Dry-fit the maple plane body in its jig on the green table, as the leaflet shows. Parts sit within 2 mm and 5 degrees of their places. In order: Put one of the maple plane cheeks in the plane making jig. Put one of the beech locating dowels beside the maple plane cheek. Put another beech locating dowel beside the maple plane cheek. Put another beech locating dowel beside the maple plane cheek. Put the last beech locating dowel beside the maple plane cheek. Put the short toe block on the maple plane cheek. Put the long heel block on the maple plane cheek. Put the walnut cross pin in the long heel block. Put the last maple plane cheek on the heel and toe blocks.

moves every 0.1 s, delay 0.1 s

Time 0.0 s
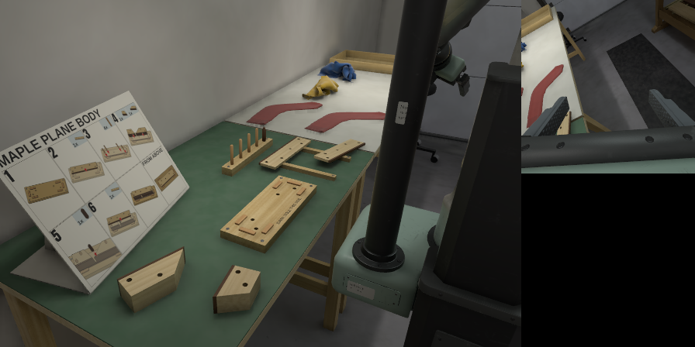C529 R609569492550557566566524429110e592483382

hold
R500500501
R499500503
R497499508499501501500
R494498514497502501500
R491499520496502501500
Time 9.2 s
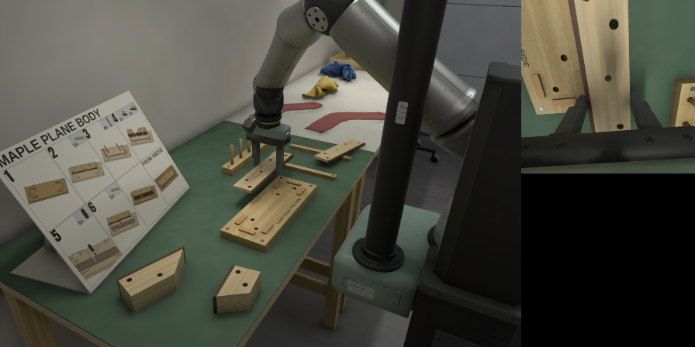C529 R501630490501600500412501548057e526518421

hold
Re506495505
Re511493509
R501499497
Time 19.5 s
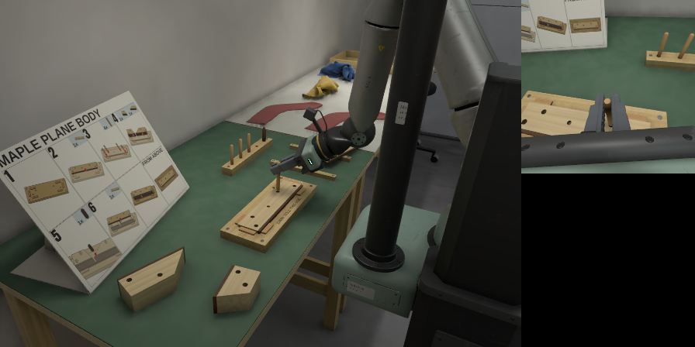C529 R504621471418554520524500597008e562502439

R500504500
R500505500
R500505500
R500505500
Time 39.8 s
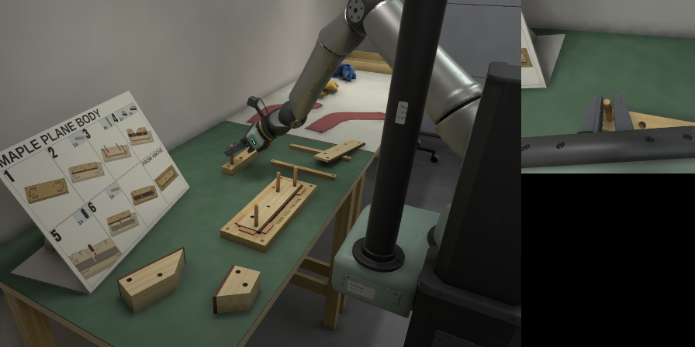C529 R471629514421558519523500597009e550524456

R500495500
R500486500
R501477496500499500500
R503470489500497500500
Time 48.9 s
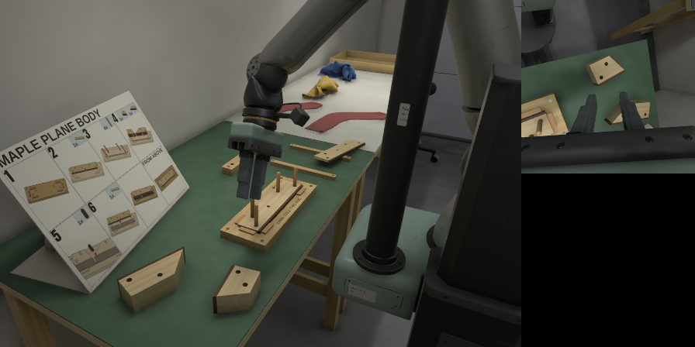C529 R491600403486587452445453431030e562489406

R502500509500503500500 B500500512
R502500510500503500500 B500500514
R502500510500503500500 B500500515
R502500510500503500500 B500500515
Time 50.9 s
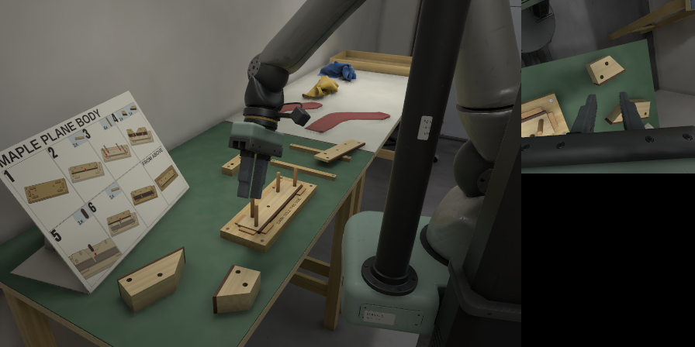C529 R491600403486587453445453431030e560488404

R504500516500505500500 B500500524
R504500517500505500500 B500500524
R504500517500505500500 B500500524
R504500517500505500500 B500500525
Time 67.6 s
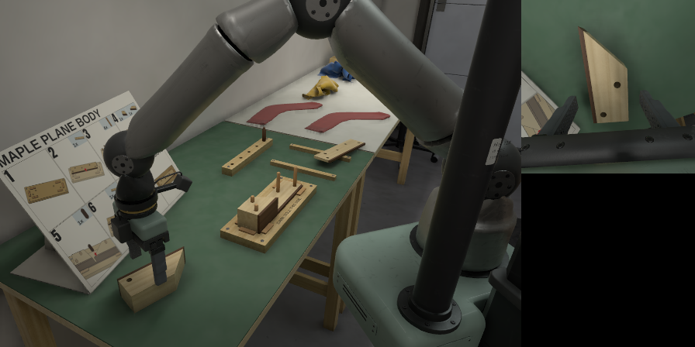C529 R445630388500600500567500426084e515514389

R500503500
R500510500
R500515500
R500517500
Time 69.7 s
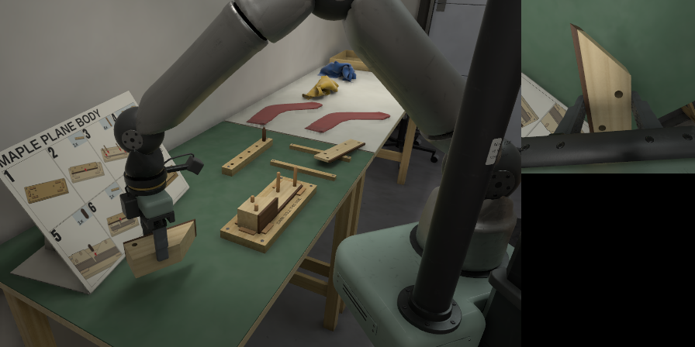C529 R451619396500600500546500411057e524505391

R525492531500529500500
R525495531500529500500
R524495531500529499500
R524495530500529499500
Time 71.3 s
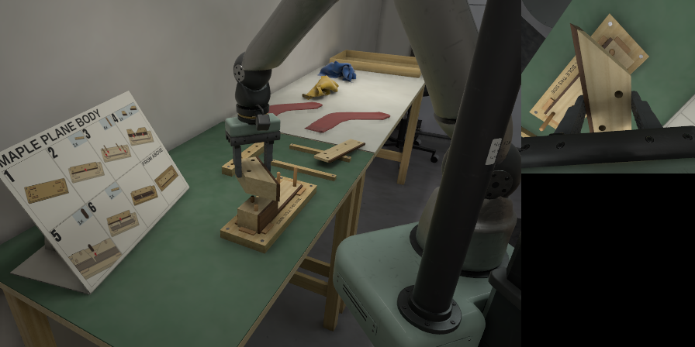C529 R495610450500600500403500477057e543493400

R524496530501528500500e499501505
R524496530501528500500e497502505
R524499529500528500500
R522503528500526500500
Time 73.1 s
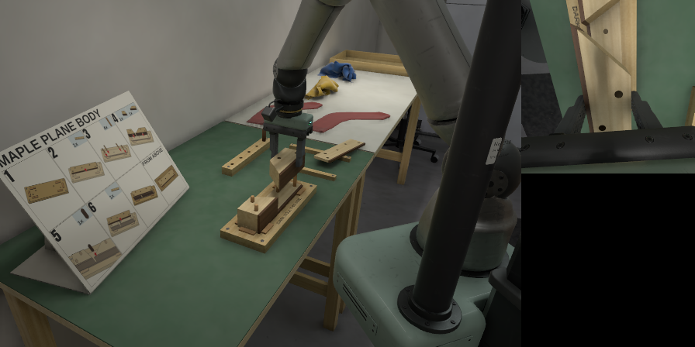C529 R513617472500600500412500548057e536498409

R500505500
R500505500
R500505500
R500504500
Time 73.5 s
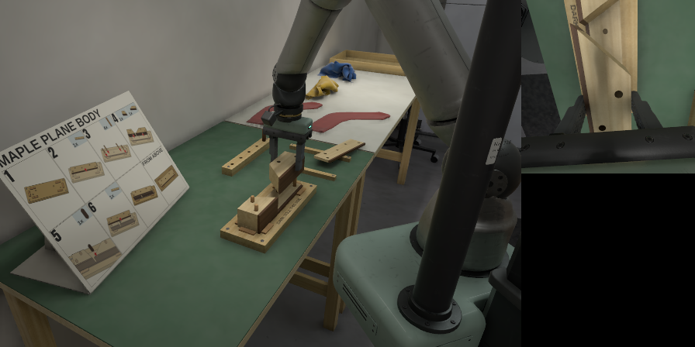C529 R513620472500600500412500548057e535499410

R500504500
R500505500
R500505499
R500505499
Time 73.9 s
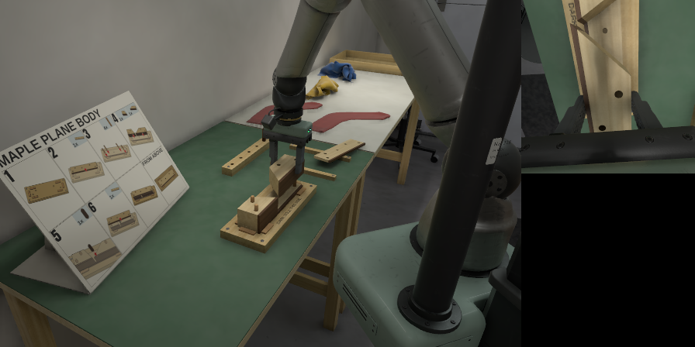C529 R513622472500600500412500548057e534500411

R500505500
R501505501
R501504500
R500504500
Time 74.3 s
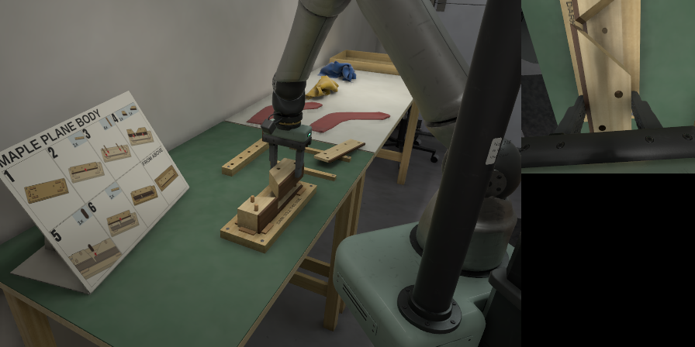C529 R513624472500600500412500548057e533501412

R499505500
R500505500
R500504500
R500505500
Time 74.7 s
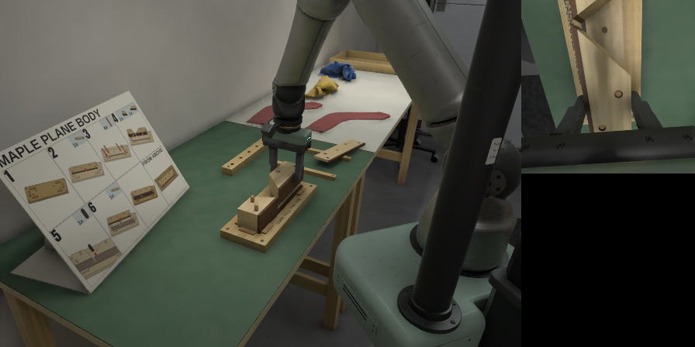C529 R513627472500600500412500548057e532502413

R500505500
R500505500
R500504500
R500504500
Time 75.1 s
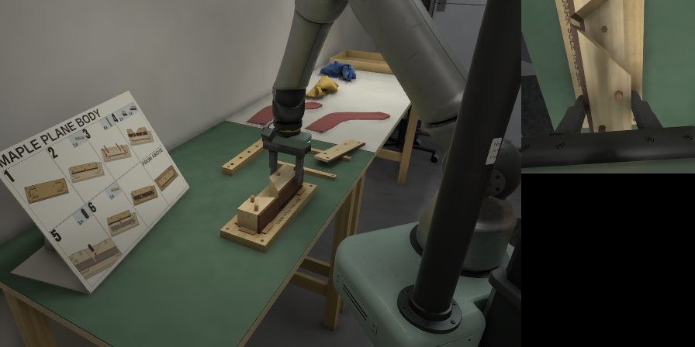C529 R513629472500600500412500548057e531503414

R500504499
hold
R500500500
hold
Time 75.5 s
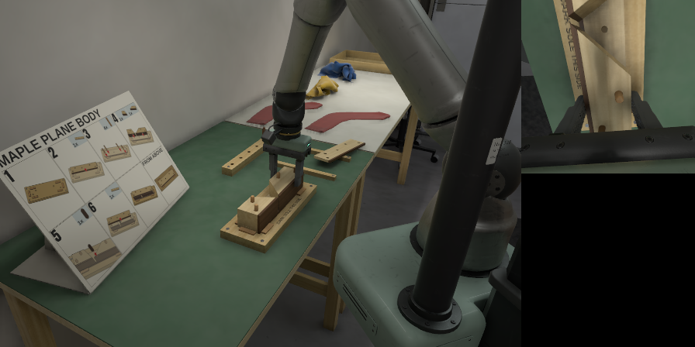C529 R513630472500600500412500548057e531504415

hold
R500500500500500500517
hold
hold
hold
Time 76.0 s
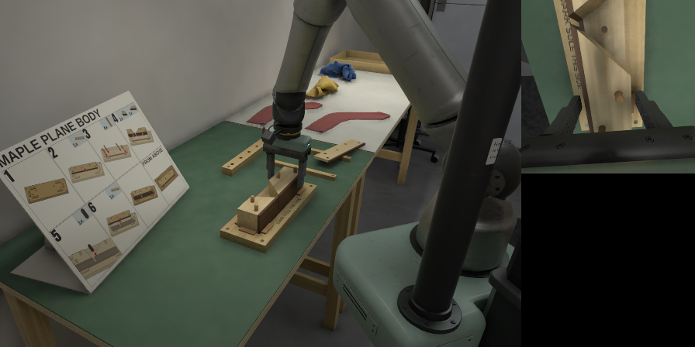C529 R513630472500600500412500548074e531504415

R500497500
R500488500
R500478504500502501500
R499472514498507501500e507494497
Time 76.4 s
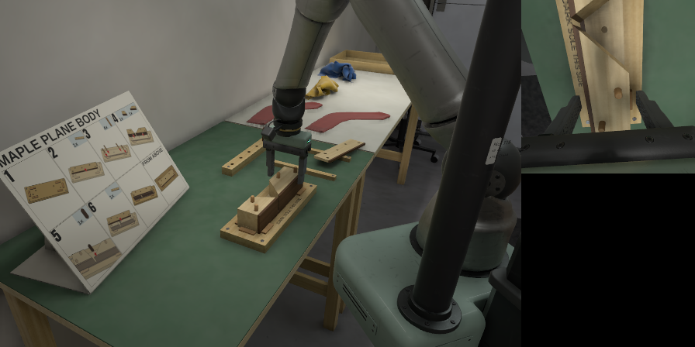C529 R513625472499600500413500549074e533501413

R497473526496512502500e502501507
R494482537494517504500e496510521
R494491545493521506500
R493496549493522506500
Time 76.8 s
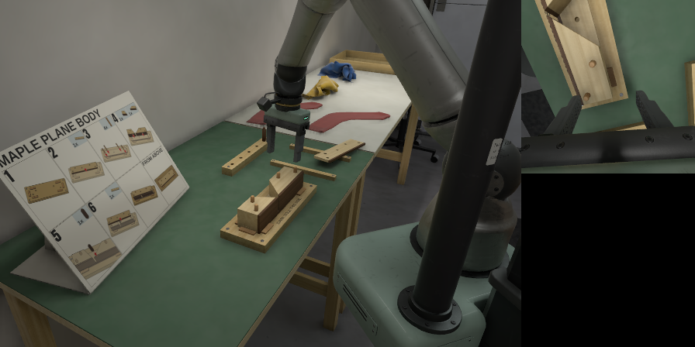C529 R511616488493599493428500569074e532505421

R493498549494523507500
R493500549495523508500
R493499550496523508500
R492499551497523509500
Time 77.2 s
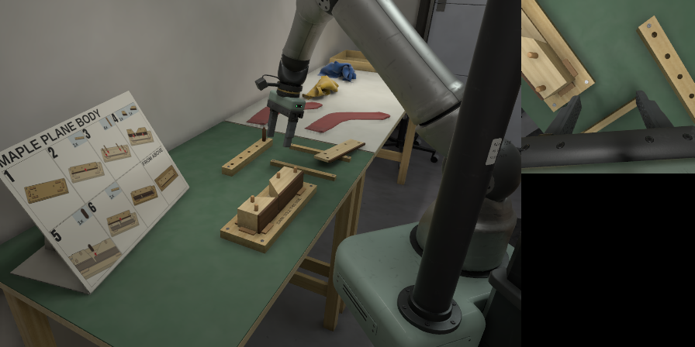C529 R508616510479597489456501590074e531515438

R492499551497523509500
R493499552498523509500e505525532
R492499552499523510500e506524529
R492499551500522510500e508523527
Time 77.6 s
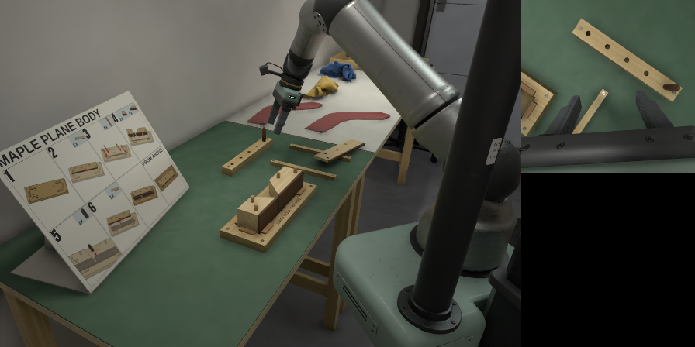C529 R505615533463593496490501599074e534526452

R493501549501521509500
R492504545501520508500
R492507537502516507500
R493511525502510505500
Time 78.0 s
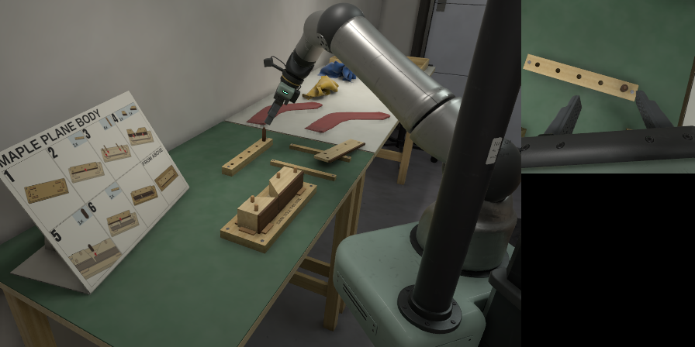C529 R502617553453588508519501598074e538536462

R495510513501506502500
R497506505
hold
hold
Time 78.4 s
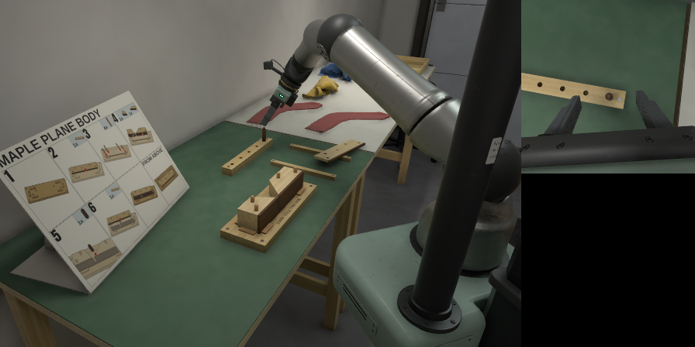C529 R500619556452587511524500597074e538539464

R498508501501500501460
R496515501501500501460
R495519501500500500460
R494519501
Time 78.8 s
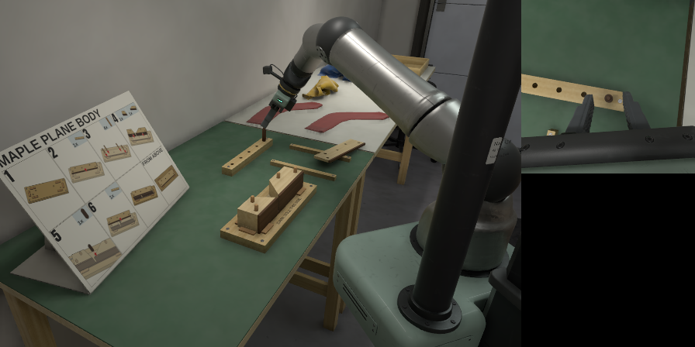C529 R499625556451586512524500597030e537542465

R495519502
R495516502
R497509500
hold
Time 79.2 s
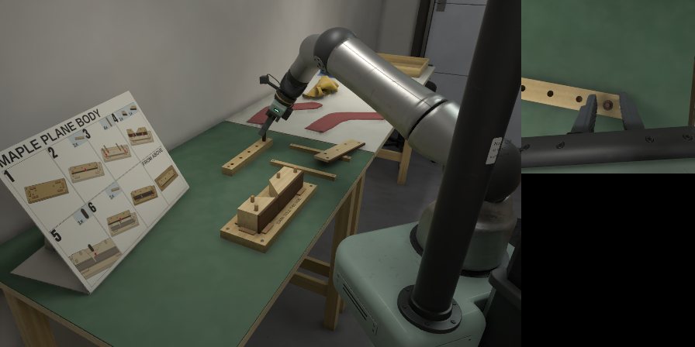C529 R497632557451587512524500597030e537547467

hold
hold
R500500500500500500470
hold
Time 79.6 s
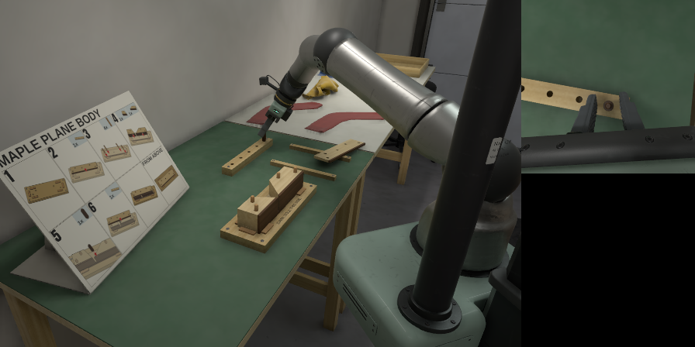C529 R497632557451587512524500597013e537547467

hold
hold
R500498500
R500490500
R500481499e498492495
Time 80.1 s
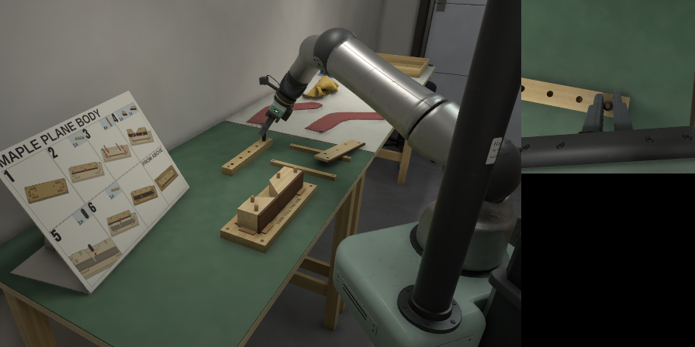C529 R497631557451587512524500597012e537546466

R500474492500499500500
R500471482500498500500
R501476469500497500500
R502487458499495499500
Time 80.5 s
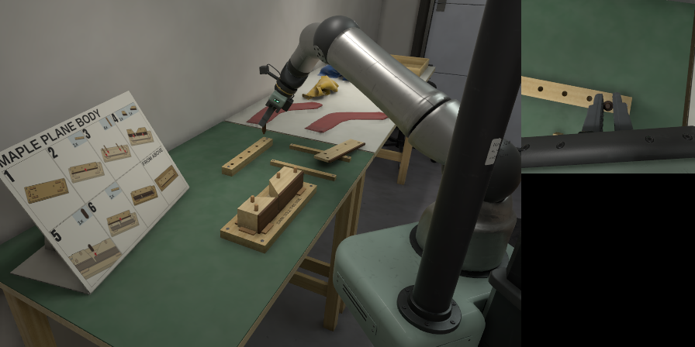C529 R497619551451586512522499598012e535534459

R501494452499494499500e494466470
R501496450500494500500e496468470
R501497449500494500500e500470470
R502498449499494500500
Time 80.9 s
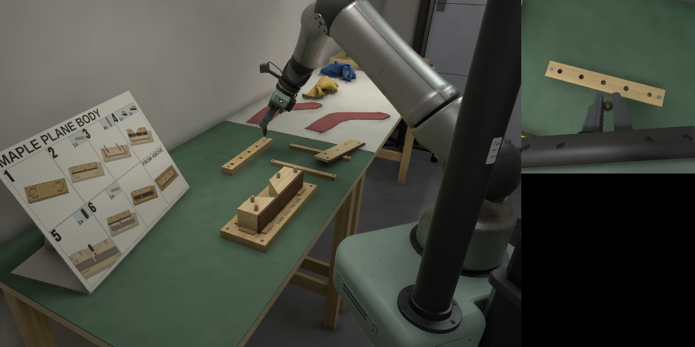C529 R497616530450586508514499599012e534519445

R501498449499495500500
R501497449499495499500
R502497449499494499500
R502497450500494500500e508478473
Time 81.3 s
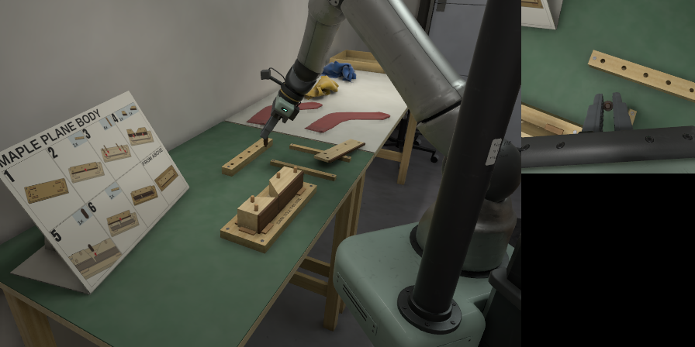C529 R498615507450586503506500600012e538507433

R502497450500494500500
R501497449499494499500
R502497450499494499500
R502498450500495500500
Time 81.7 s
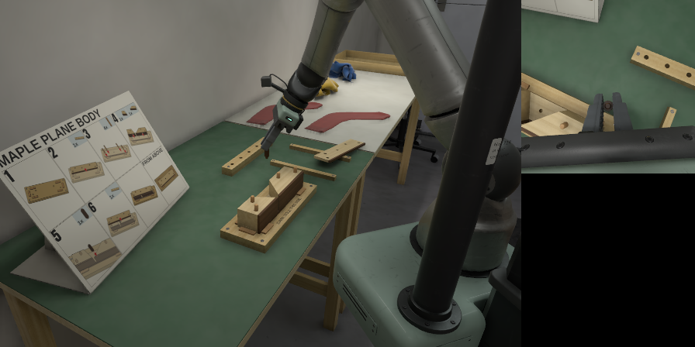C529 R499614484450587498497500600012e543498421

R501498450500495500500
R501498452499494500500
R501501457499495500500
R502505463500496500500
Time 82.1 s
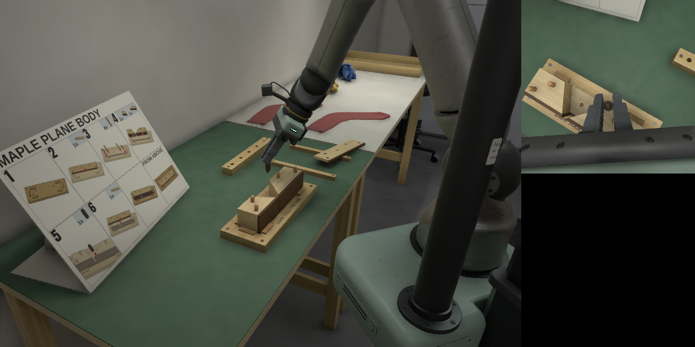C529 R499613463450586494489500599012e551492412

R501512473500497500500e498499493
R500517484500498500500
R500520493
R501520498
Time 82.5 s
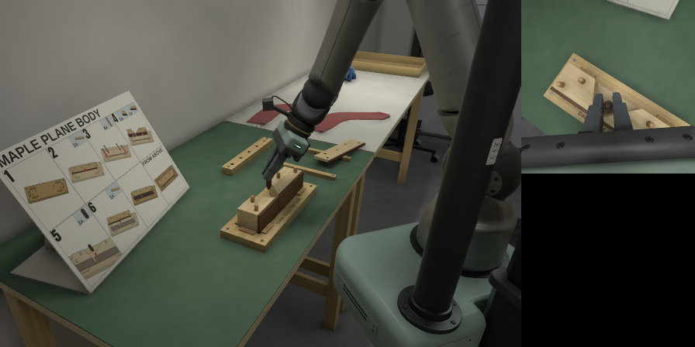C529 R499619452450586493485500599012e548493412

R500519500
R500517500
R500510500
R500503500
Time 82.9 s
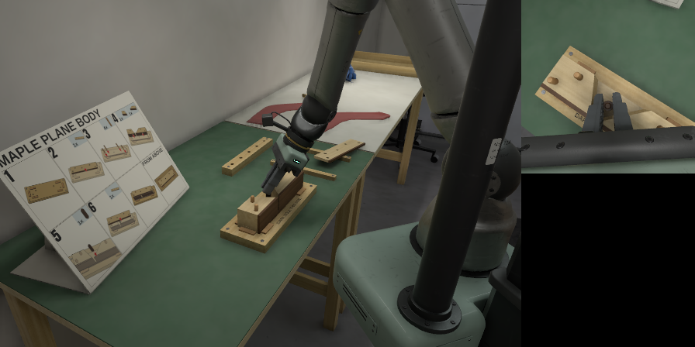C529 R499627452450587493485500599012e543496416

hold
hold
R500500500
R500502500
R500504500
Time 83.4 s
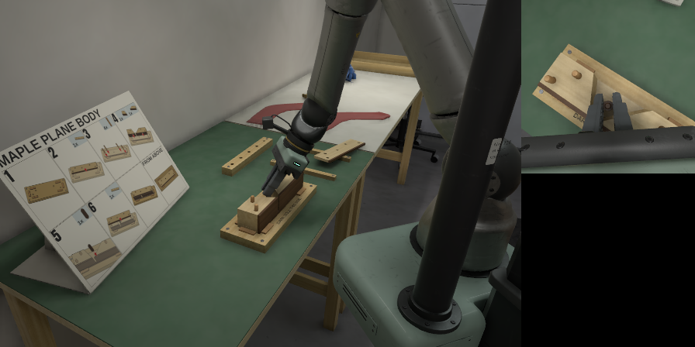C529 R499627452450586493485500599012e542497416

R500504500
R500504500
R500504500
R500505500
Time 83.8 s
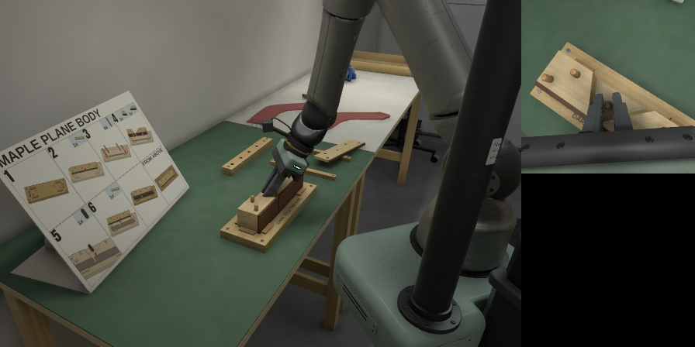C529 R499629452450586493485500599012e541498417

R500505500
hold
R500500500
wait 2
R500500500500500500510
R500500500500500500506
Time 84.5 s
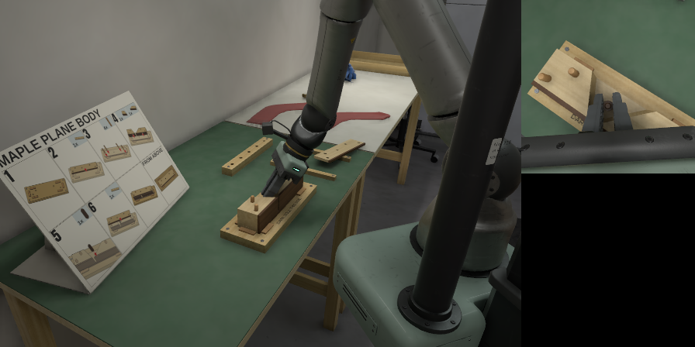C529 R499630452450586493485500599012e540498418

hold
hold
R500494500
R500484500
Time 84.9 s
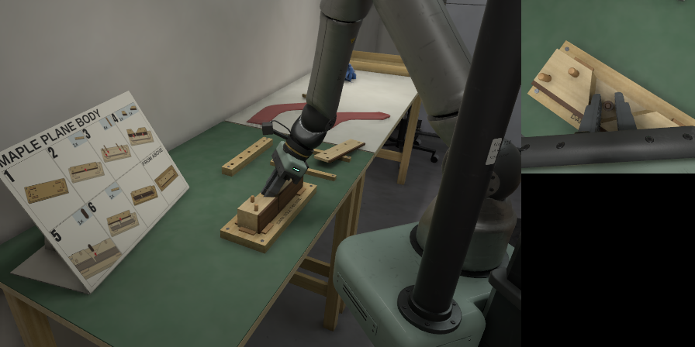C529 R499630452450587493485500599018e541498417

R500478500
R500478500
R500484500
R500493500
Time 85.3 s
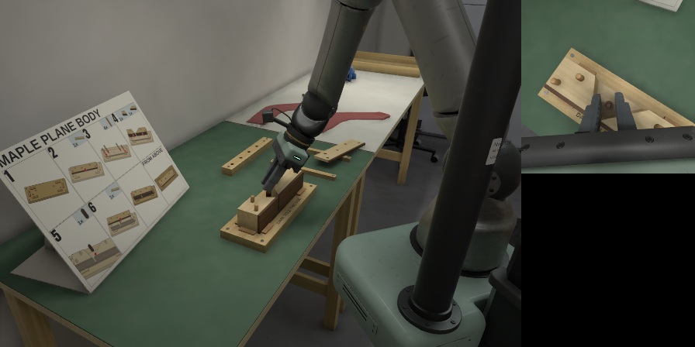C529 R499621452450586493485500599018e548493413

hold
hold
R504494505500499499540
R509489512500497498540
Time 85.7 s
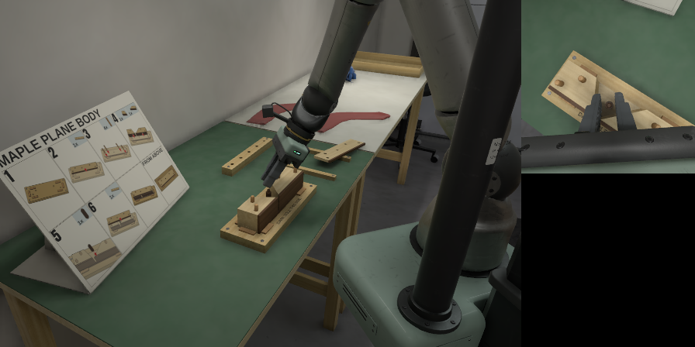C529 R500620452451587492484500599018e549492412

R516492524500494497540
R522497534501492496528
R526501539501491495500e489510517
R528503540501491494500
